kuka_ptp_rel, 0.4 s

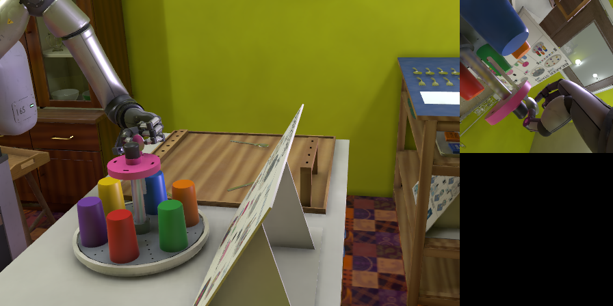R joints 137 -10 23 116 -110 -90 69, 492 -176 1000, 9 -100 -3, 100 9 0, 9, tips 14 23 91, 15 53 92, 5 37 57, -8 35 51. Torso joints 725. Base. Camera 897 -1037 1336, -23 90 -37, 97 23 -4

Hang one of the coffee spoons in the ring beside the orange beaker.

GRIP(18.1)
SET_thumb({thumb_x -1.5, thumb_y -7.5, thumb_z 0.3})
SET_index({index_x -1.0, index_y 8.3, index_z 0.0})
SET_ring({ring_x 0.0, ring_y -0.5, ring_z 1.0})
